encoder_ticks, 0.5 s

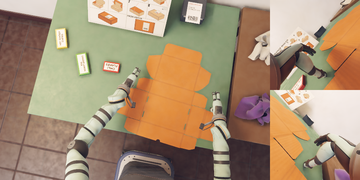R joints 16 15 -8 78 13 -31 21, 572 -245 814, 43 3 -90, 90 6 43, 70, tips 13 -2 104, 18 80 105, 4 80 105. L joints 36 26 -41 62 9 -20 48, 620 168 813, 40 -12 -91, -87 25 -42, 70, tips 13 2 104, 18 -81 106, 4 -81 105. Torso joints 327. Base. Camera 313 107 2160, 18 4 -98, 19 -98 0
2228,2215,1954,2939,2194,1690,2289,70,13,-2,104,18,80,105,4,80,105,2452,2349,1577,2753,2154,1819,2594,70,13,2,104,18,-81,106,4,-81,105,327,0,0,2048

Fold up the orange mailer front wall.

2236,2216,1952,2918,2191,1704,2286,70,13,-2,104,18,80,105,4,80,105,2466,2345,1565,2722,2159,1844,2586,70,13,2,104,18,-80,105,4,-81,105,327,0,0,2048
